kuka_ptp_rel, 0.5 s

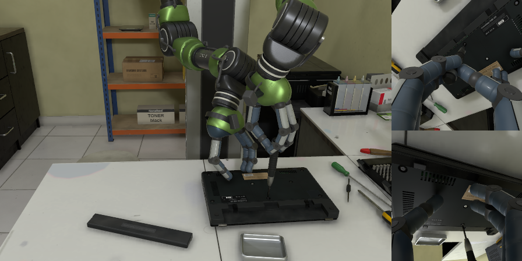R joints -23 20 74 -34 -76 -83, 636 -34 44, 25 25 -94, -45 88 11, 34, tips 0 -26 146, 12 25 147, -12 25 146. L joints -16 58 26 25 -97 61, 717 18 144, 15 13 -98, -69 -70 -20, 0, tips 0 9 142, 12 -3 144, -12 -12 147. Torso joints 635. Camera 1342 -178 455, -91 6 -40, 7 100 1

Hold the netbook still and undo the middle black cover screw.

R: PTP_REL {A1 -0.02, A2 -0.05, A3 0.08, A4 -0.01, A5 -0.02, A6 0.01}
R: GRIP(40.1)
L: PTP_REL {A1 0.02, A2 -0.61, A3 2.12, A4 -0.01, A5 -1.46, A6 0.68}
